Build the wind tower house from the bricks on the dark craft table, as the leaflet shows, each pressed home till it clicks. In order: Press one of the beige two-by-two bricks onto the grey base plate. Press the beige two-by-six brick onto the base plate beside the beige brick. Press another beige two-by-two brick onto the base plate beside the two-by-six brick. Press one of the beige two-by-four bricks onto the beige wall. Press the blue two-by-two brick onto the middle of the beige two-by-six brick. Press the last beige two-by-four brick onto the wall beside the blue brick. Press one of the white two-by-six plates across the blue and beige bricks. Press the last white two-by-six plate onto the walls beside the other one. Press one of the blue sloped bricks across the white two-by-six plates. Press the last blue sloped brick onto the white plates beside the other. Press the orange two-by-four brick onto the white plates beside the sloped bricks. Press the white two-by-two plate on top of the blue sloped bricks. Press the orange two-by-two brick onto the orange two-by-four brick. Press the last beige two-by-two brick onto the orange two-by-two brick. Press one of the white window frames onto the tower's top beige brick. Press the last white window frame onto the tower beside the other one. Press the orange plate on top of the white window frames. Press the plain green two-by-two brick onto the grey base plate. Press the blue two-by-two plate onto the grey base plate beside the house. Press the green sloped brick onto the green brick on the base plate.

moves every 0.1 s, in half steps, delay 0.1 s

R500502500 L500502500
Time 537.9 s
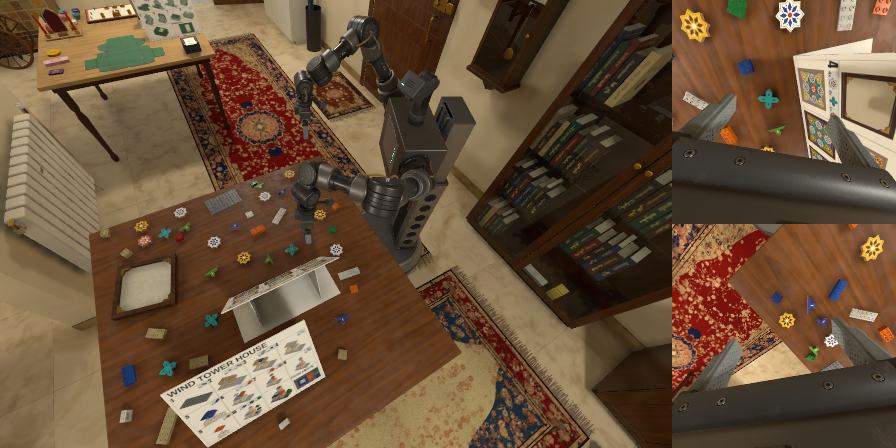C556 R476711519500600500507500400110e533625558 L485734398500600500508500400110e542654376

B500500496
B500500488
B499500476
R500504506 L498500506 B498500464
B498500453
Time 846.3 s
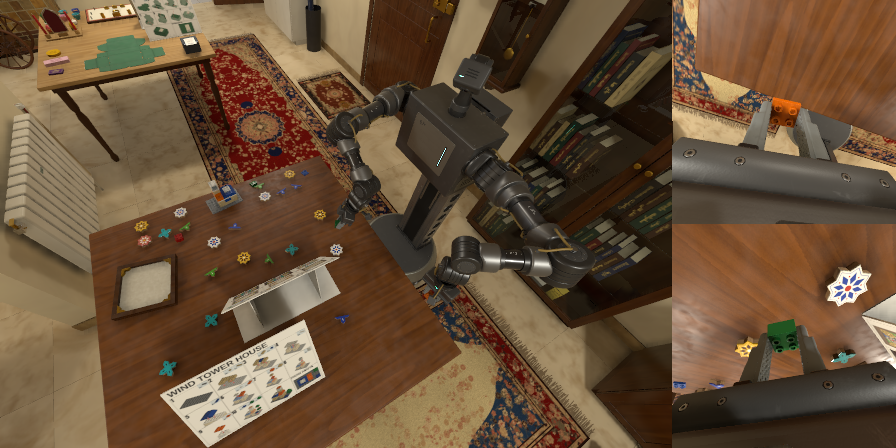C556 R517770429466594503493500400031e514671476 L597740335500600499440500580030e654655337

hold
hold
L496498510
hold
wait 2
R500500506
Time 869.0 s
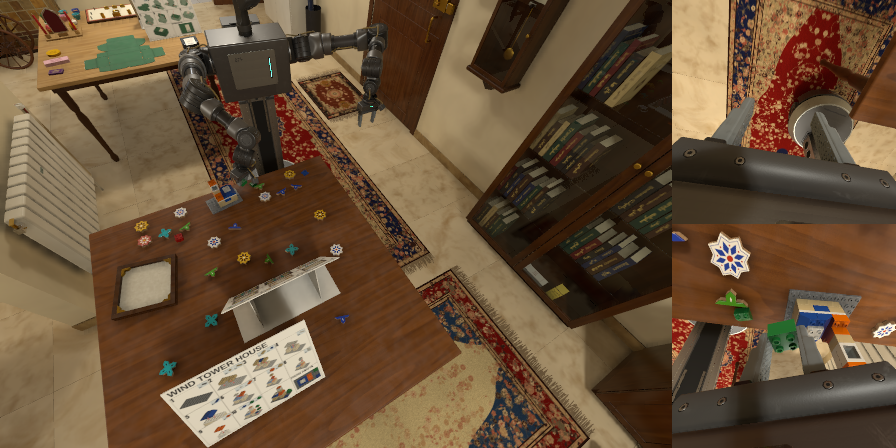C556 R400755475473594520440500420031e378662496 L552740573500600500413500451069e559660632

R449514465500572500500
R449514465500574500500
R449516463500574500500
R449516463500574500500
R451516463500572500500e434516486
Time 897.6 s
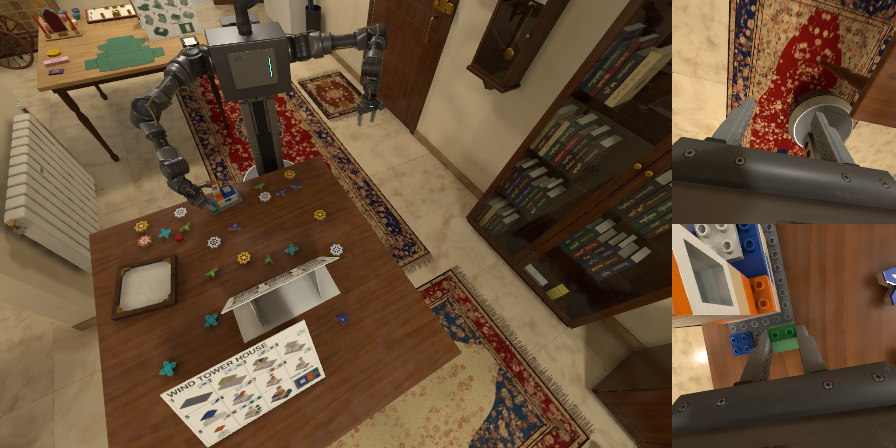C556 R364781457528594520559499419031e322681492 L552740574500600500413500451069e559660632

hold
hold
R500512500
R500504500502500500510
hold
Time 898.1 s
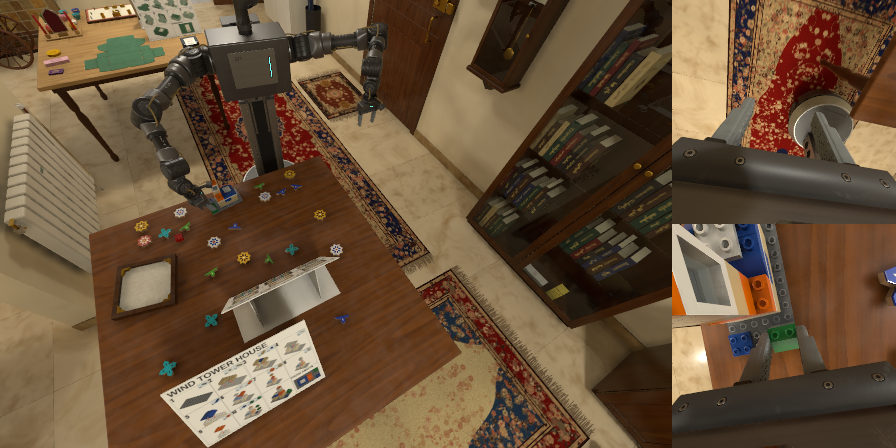C556 R364781457528594520559499419031e322681492 L552740574500600500413500451069e559660632

R500502500
hold
R500494500
R500472502
R496448506498500502530
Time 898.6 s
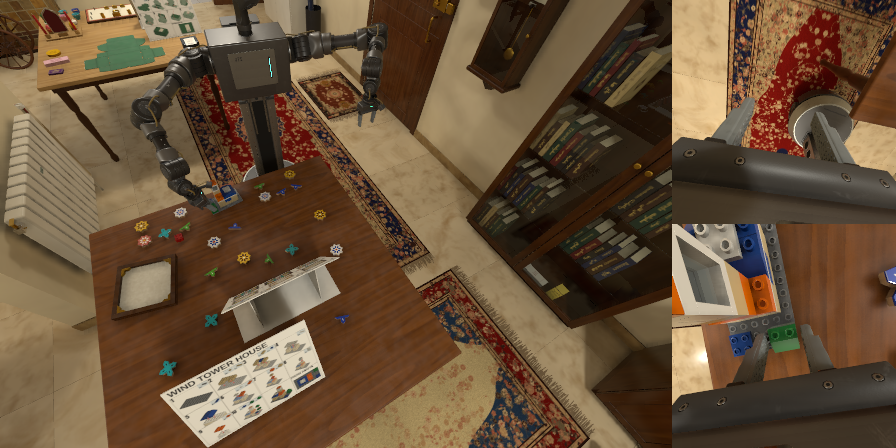C556 R365781457528594521559500420041e322681492 L552740573500600500413500451069e559660632

R481436530494500510500
R463438557488500518500
R450444577483500522500
R446454585481500524500e421458538
R446460583483500526500e431468536
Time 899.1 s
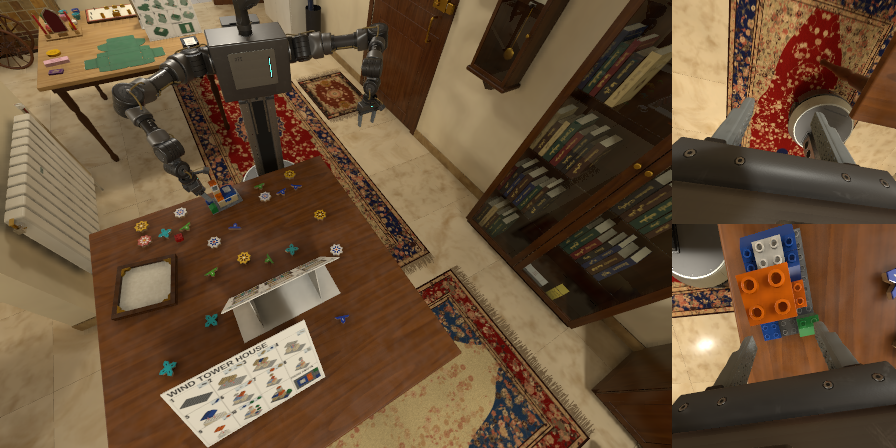C556 R360768464520597515559500419071e309668496 L552740573500600500413500451069e559660632

R450466575483500524500e449472531
R463472559488500518500e465474523
R473482541492500512500e480478516
R485494522498500508500
R494500508500500504500
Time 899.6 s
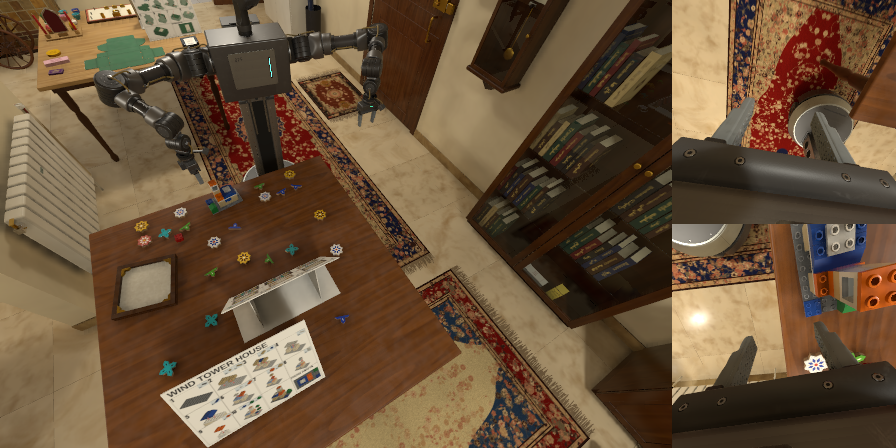C556 R348758483502600500559499419071e296662503 L552740573500600500413500451069e559660632

hold
hold
hold
hold
hold
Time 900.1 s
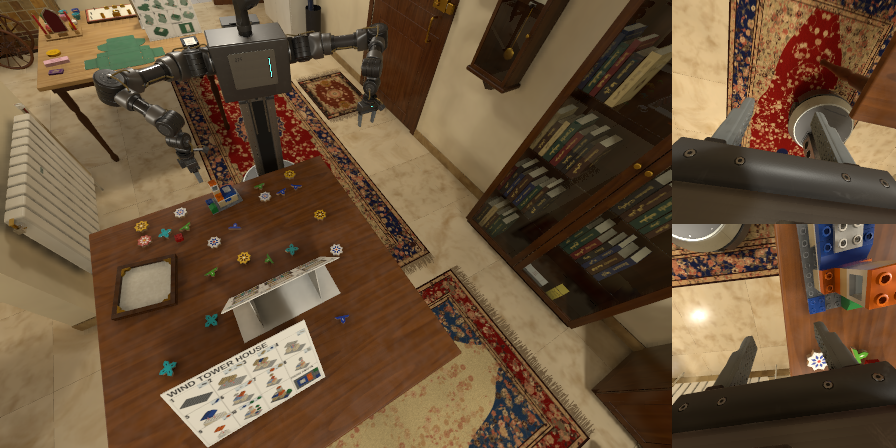C556 R347757484500600500559500419071e296662503 L552740573500600500413500451069e559660632

hold
hold
hold
hold
hold
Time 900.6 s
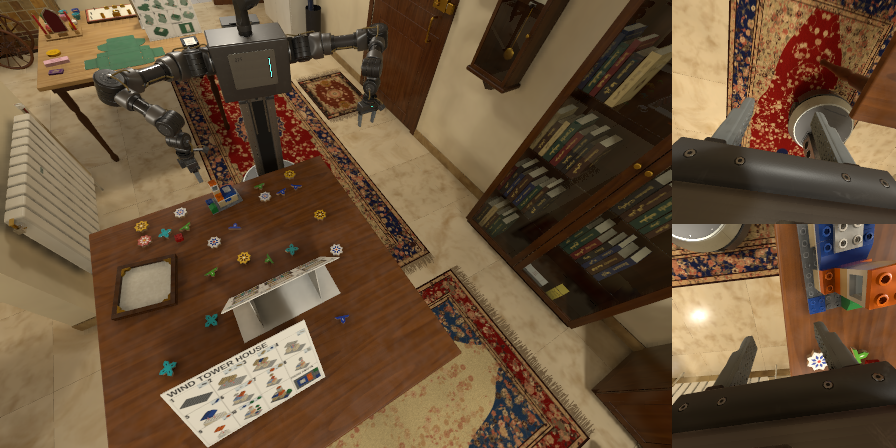C556 R347758484500600500559500419071e296662503 L552740573500600500413500451069e559660632

hold
hold
hold
hold
hold
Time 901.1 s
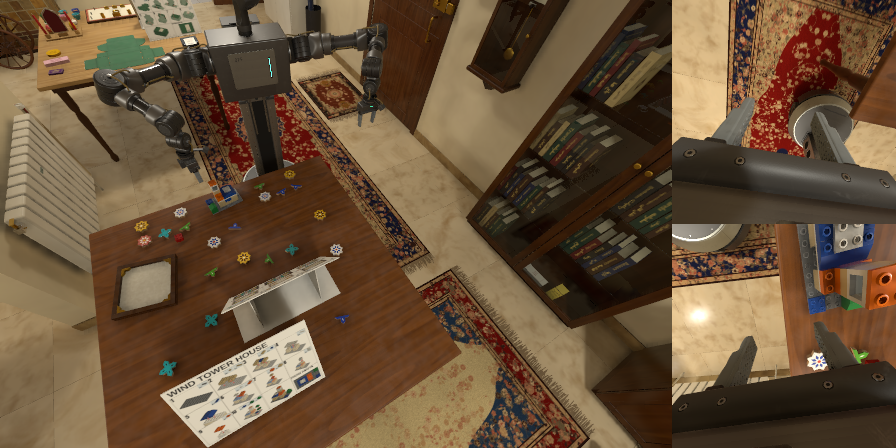C556 R347757484500600500559500419071e296662503 L552740573500600500413500451069e559660632

done
